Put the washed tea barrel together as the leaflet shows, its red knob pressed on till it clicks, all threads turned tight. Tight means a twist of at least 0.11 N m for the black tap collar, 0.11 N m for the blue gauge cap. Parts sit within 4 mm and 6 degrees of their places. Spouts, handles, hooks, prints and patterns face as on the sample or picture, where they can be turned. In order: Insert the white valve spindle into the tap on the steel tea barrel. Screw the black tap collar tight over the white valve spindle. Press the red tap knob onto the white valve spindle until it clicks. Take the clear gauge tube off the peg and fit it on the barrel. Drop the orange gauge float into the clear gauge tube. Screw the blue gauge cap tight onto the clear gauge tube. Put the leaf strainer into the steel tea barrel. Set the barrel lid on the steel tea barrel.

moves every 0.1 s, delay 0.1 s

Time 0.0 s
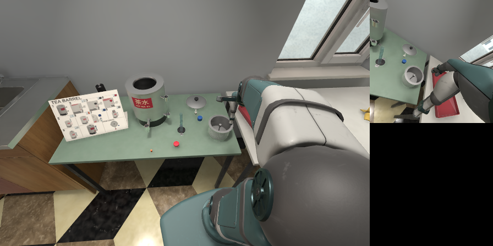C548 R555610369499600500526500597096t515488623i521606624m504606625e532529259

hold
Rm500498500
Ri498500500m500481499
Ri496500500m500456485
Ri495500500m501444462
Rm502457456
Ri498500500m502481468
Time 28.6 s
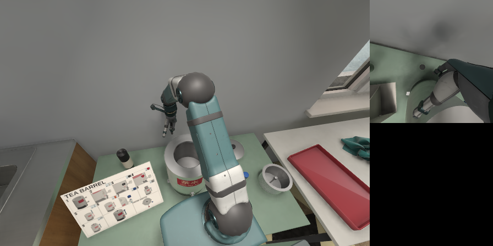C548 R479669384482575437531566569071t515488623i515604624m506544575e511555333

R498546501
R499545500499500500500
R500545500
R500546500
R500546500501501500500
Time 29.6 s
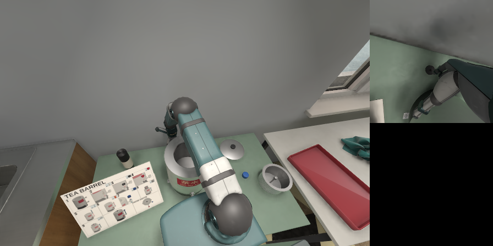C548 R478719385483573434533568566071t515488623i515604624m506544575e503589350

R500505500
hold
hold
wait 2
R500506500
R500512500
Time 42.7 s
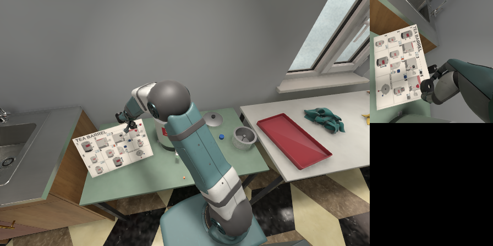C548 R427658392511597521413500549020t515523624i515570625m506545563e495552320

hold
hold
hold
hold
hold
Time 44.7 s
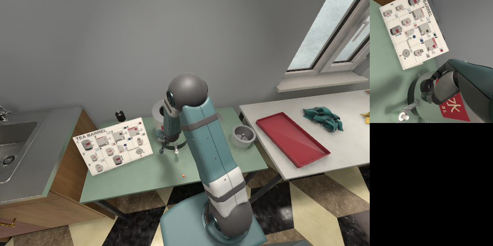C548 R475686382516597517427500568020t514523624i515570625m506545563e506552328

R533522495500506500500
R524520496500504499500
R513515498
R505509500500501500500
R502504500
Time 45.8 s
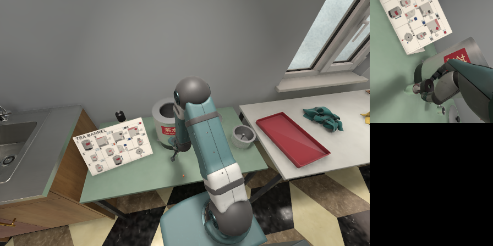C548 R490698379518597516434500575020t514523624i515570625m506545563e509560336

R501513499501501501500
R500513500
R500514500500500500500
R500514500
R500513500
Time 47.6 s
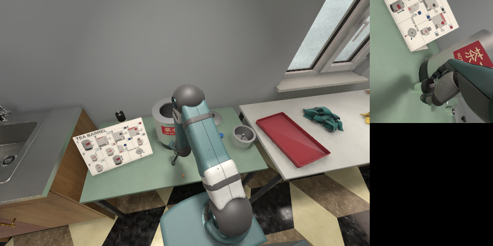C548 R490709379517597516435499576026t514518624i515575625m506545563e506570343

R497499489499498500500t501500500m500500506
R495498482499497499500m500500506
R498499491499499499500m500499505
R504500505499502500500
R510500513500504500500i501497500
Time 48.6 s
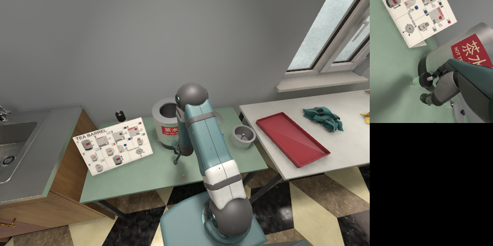C548 R495709380518597514439500579027t515518624i515576626m506543573e510569344

R484501508500497500500i500501500
R489500494500497500500
R490499487500496500500
R487500488500496500500i500501500
R483500492500496500500t503504500
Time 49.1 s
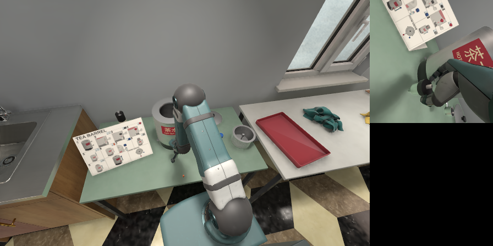C548 R489709381517597514435500576028t513515624i515575625m506543573e506570343

R484500494500496500500t504505500
R498500488t503507500
R513500482500501500500
R516500492500503501500t500502500m500500501
R512500506500504501500t499499500
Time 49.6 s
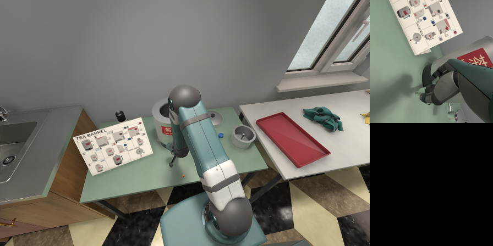C548 R487709375517597515432501573025t517520624i515575625m506543573e504569341

R511500513500504500500
R514500512500504500500
R518500508500505500500t499499500
R517500506500504500500i499496500
R502500513
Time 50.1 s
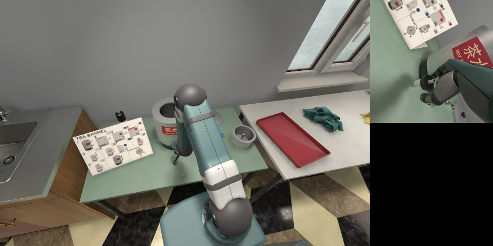C548 R494709379517597514438500578027t516519624i515578625m506543574e509569343

R486500519500498500500i500497500
R484501509500497500500i501500500
R489500494500497500500
R490499487500496500500i500501500
R487500488500496500500t504503500
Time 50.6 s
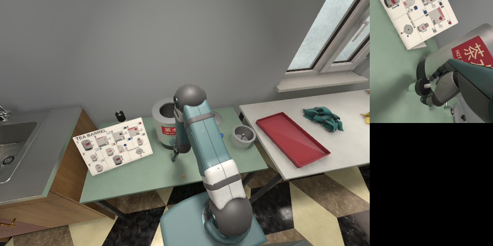C548 R490709383518597514437500577028t512516624i515575625m506543574e507570343

R483500492500496500500
R484500494500496500500t504505500
R498500488t503507500
R513500482500501500500
R516500491500503501500t500502500
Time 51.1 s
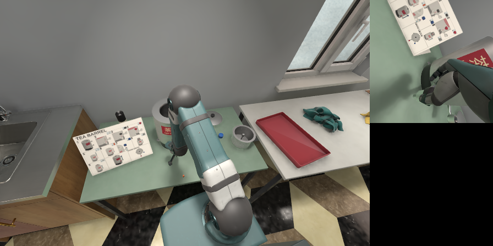C548 R484709378517597515432500573028t516516625i515575625m506543574e503570341

R512500506500504500500t499499500
R511500513500504500500t498498500
R514500512500504500500
R518500508500505500500i500497500
R517500506500504500500i500496500
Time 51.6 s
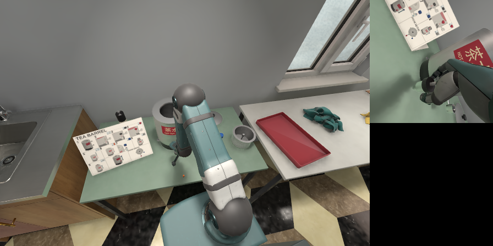C548 R491709378517597515436500577027t516519625i515578626m506543574e508569343

R502501513
R486500519500498500500
R484500508500497500500i500500499
R489500494500497500500i500501500
R490500487500496500500
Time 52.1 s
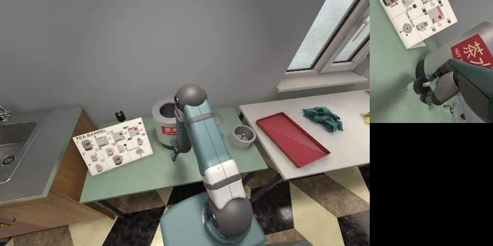C548 R492709384518597514438500578026t515518625i515575626m506543574e508570344

R486499488500496500500t504502500
R483500492500496500500
R484500494500496500500t504505500
R498500488t503506499
R513500482500501500500t502506499
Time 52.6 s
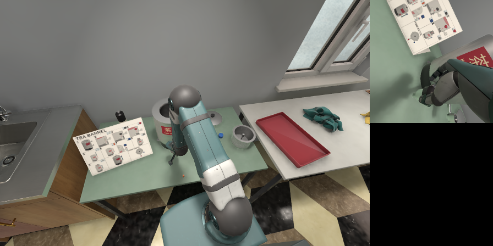C548 R485710379517597515432500573030t515515625i515576626m506543574e503570342

R516500491500503501500t500502500
R512500506500504500500t498499500
R511500513500504500500
R514500512500504500500
R518500508500505500500i499497499
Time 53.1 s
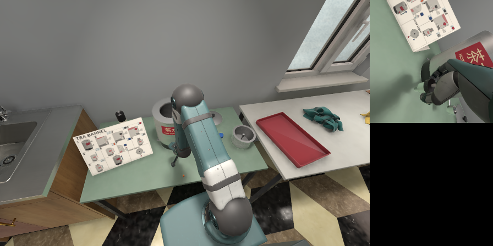C548 R491709377517597515435500576026t516519624i516578626m506543574e507570342

R517501507500504500500t500499500i499496499
R502501513
R486500519500498500500i500497500
R484499508500497500500i501500500
R489499493500497500500
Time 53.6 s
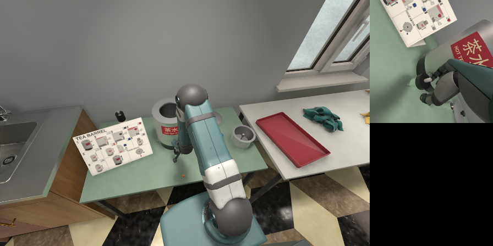C548 R492710384518597514438500579026t515518624i515575625m506543574e509571344

R490500487500496500500i500501500
R487500489500496500500t503503500
R483500493500496500500
R484499494500496500500t503505500
R498499488t502507500
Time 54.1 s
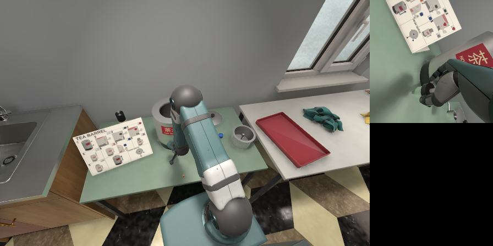C548 R486710379517597515433500574030t514514624i515575625m506543574e504570342

R513500482500501500500t501507500
R516500491500503501500t500502500
R512500506500504501500t499499500
R511501513500504500500t499498500
R513501512500504500500t499498500i500498500
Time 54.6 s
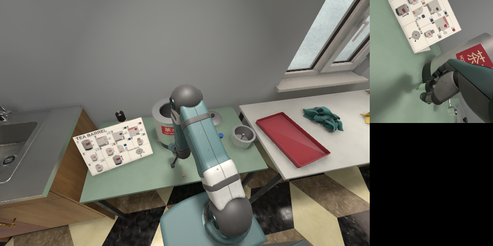C548 R489709376517597515434500575025t516520624i515577625m506543574e505570342

R510500507i500497500
R505500502
Ri500496500
hold
R503500500i500496500
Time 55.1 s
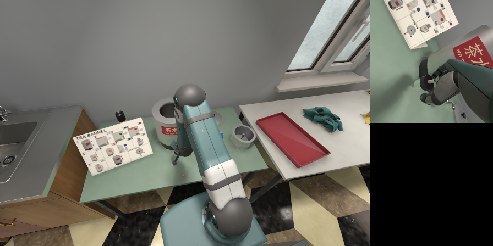C548 R493710379517597515437500578027t515518624i515577625m506543574e508570343

R509500501500502500500i500496500
R512500504499503500500i500495500
R501500512
R486500519500498500500
R483500508500497500500i500501500
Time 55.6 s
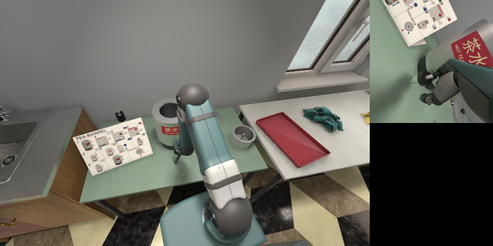C548 R495710382518597513439500579025t515518624i515573626m506543574e509570344

R488500494500497500500i500502500
R490500487501496500500i500503500
R487500488501496500500
R483500492500496500500t504504500i500501500
R484499494500496500500
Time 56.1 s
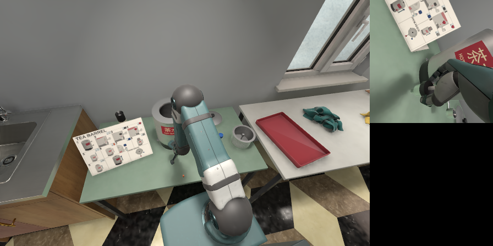C548 R487710380517597515434500575030t513514625i515575626m506543574e505571343

R498499488500499500500t503507500
R513500482t502507499
R516500492500503500500t500502500
R512500507500504500500t499499500
R511501513500504500500
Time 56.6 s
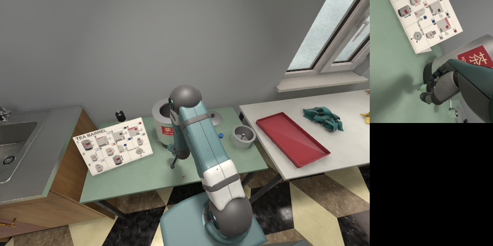C548 R488710375517597515433500574024t517520624i515576626m506543574e504570342

R514501511500504500500
R518500508500505500500t499499500i499497499
R517500507500505500500i500496499
R502500513500501500500i500496499
R486500518500498500500
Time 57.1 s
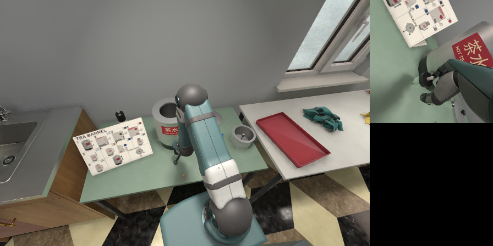C548 R495710380518597514439500579026t515519625i515576625m506543574e509570344

R484500508500497500500i500500501
R489500494500497500500i500501501
R490500487500496500500
R487500488500496500500t503502500
R483500493500496500500t504503500
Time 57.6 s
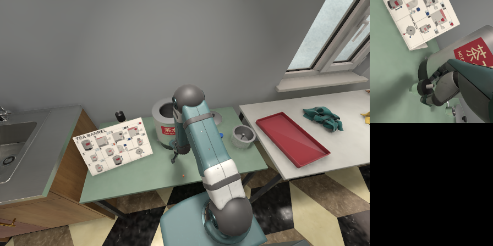C548 R489710381518597514435500576028t512516625i515575626m506543574e506571343

R483500495500496500500t504503500i500501500
R493500492
R505500490500500501500t502505499
R512500497500503501500t500501500
R514500506500504500500t499499500
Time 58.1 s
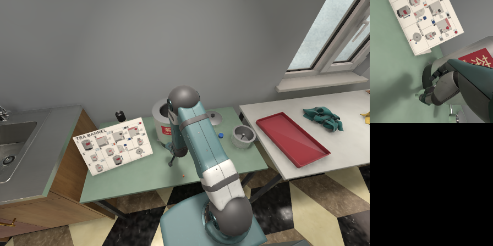C548 R485710377517597515431501573028t516517625i515576626m506543574e503570342

R511500508500503500500
R507500506500502500500
hold
hold
Rt499505500i500494500
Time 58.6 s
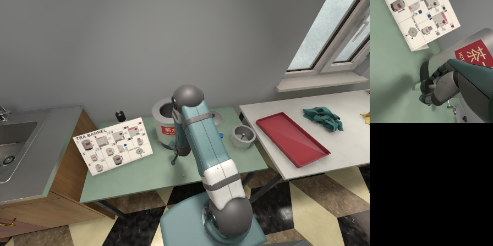C548 R490710379517597514435500576028t516517624i515576626m506543574e506570343

hold
Rt499505500i500494500
Rt500505500i500496500
Rt501505499i501492498
Rt501516496i502482495m500500498
Rt502526492i504473491m500500497
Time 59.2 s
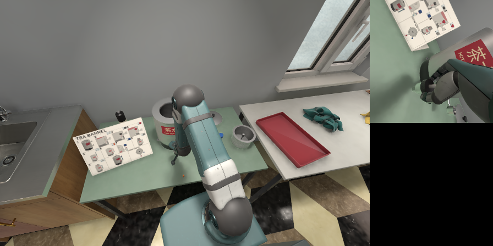C548 R490710379517597514435500576021t515521625i515571626m506543574e506570343

Rt502528491i504472490m500500497
Rt501520495i503479494m500500497
Rt501511498i502486497m500500497
Ri502487497m500500497
R500499501498505503500m500500497
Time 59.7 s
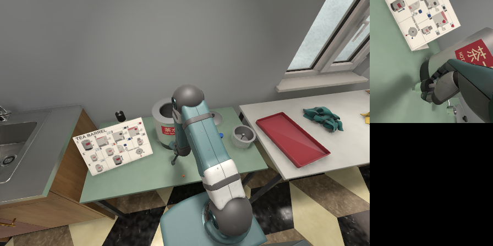C548 R490710379517597514435500576019t515523624i515570625m507543569e506571343

R501499501496509505500m500500497
R501500501495511507500
R501500501496512507500m500500497
R502500501496511507500
R502500501496511507500
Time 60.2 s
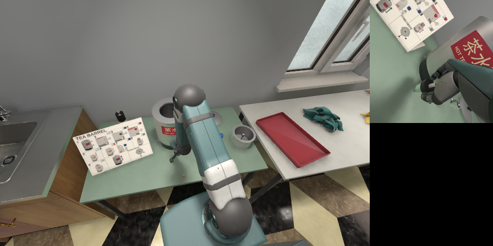C548 R490710379511599507446500584020t514522624i515570625m507544566e507570343

R501500501497512507500m500501499
R502500501497512507500
R502500500497511507500
R501500500498511507500
R501500500499507505500
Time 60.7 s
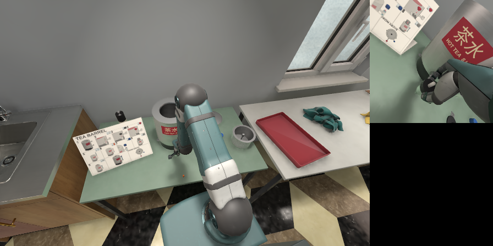C548 R490710380497600499467500594020t514522624i515570625m507544563e509570344

Rt503515496i502485496
Rt503512497i501487497m500501499
hold
Rt502509498i501490498
Rt501503500i501497500m500499501
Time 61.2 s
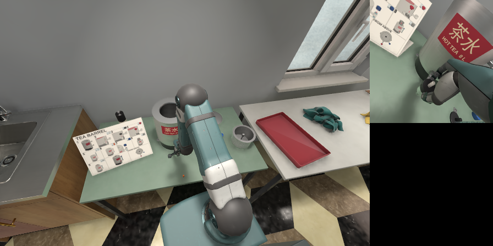C548 R490710380493600498473500596020t515522624i515570625m507545562e509571344

Rt500499500i501501500m500499501
Rt499497500i500503500
Rt499495500i500505500
Rt500493500i500507500m500499505
Rt501496500m500499507
Ri500503500m500499507
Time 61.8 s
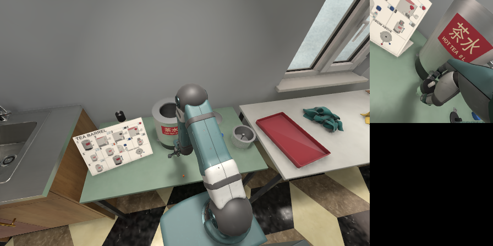C548 R490710380493600498473500596028t514517624i515576626m507544564e509571344

R500500500500499499500m500500506
R500500500502494496500m500500504
R499499500504489493500
R498500499504486491500m500500502
R498500499504485491500
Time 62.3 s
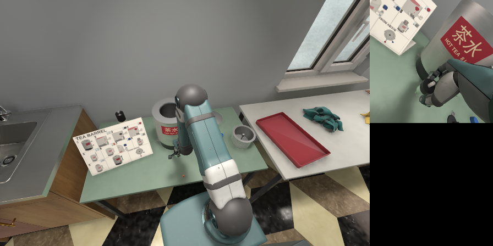C548 R490710380498600501465499594031t515515624i515579626m507543573e509570344

R498500499505485491500
R498500499505485491500
R498500498505486491500
R498500497504487492500
R497500487502491495500t500508499i500493499m500500499
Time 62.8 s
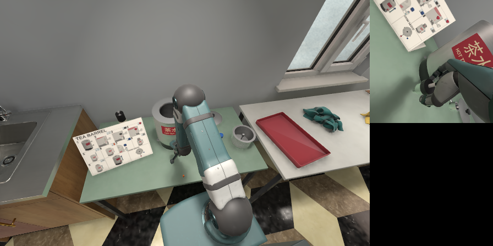C548 R490710379514598511441499580031t515515624i515579626m507543574e507570343

R495501480501494498500t501518498i501483497m500500497
R499501491500498500500t502527494i503474493
R505501505500502500500t502521495i503476494m500500497
R512500511500504501500t500488502i499504501m500500502
R518500512500505501500t497481504i497508502
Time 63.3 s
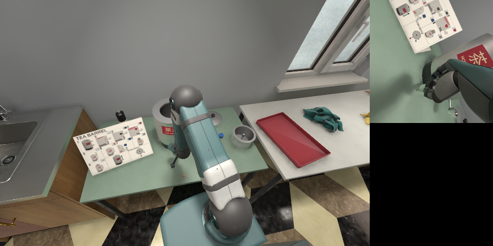C548 R489710376517597515433500575006t518535621i518569624m507543571e506570342

R523501511499506500500t493478503i497507501
R521501509499505500500t496489501i497501500
R502500513500502500500t499499500i498498500
R485500518500499500500i500497500
R484500509500497500500t501504500
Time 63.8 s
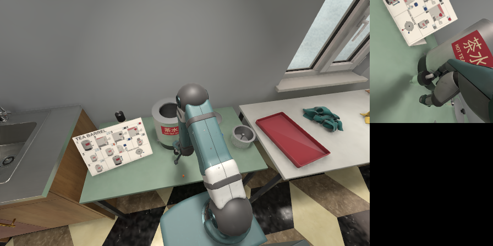C548 R494710381518597514439500579031t514514625i514578626m507543574e509571344

R489500494500497500500
R490499487500496500500t501502500
R486499488500496500500t503503500
R483500493500496500500
R484500494500496501500t503506500
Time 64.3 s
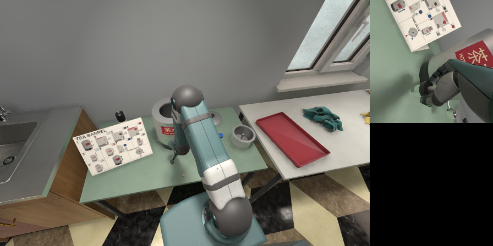C548 R488710381518597514434501575030t513515625i515576626m507543574e505571343

R499499488501499501500t504507499
R513499482500501500500t503508499
R516500492500503500500t500502500
R512500507500504500500t499499500
R511501513500504500500
